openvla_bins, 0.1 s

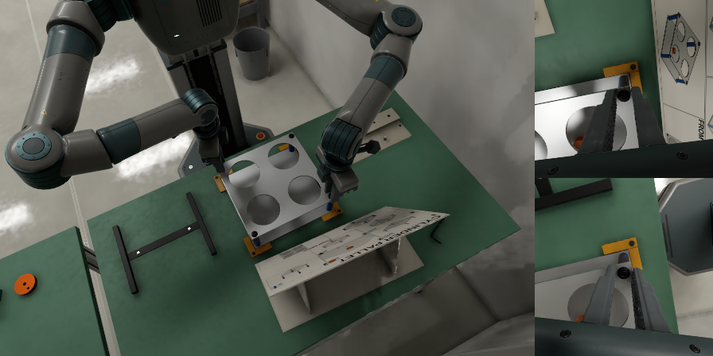R -139 -41 1077, 8 48 87, -7 -87 49, 22. L 177 43 1003, 8 48 87, 38 79 -47, 22. Base. Camera 1013, -7 -48 -87

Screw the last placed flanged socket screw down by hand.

128 128 128 128 128 128 43 128 128 128 128 128 128 43 128 128 128
